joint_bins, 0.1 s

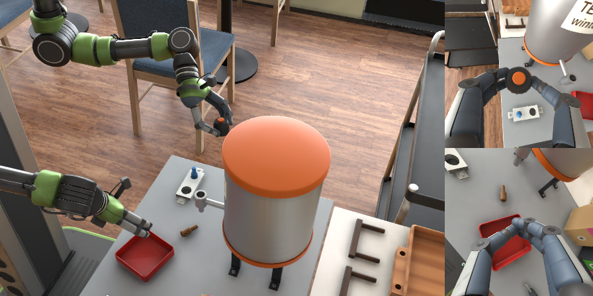R joints -8 -17 99 32 -76 18, 434 -92 108, 65 24 -72, 71 -53 46, 0, tips 0 -6 143, 12 -2 142, -12 5 146. L joints 14 -9 106 56 -84 45, 534 190 235, 69 -18 -70, -25 -97 0, 32, tips 0 25 144, 12 -23 146, -12 -25 146. Torso joints 816. Camera 830 -702 1068, -22 68 -70, 95 31 0

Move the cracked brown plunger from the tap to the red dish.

130 140 111 136 120 117 59 128 125 128 128 132 128 128 132 128 128 128 128 128 128 128 34 128 128 128 128 128 128 128 128 128 128
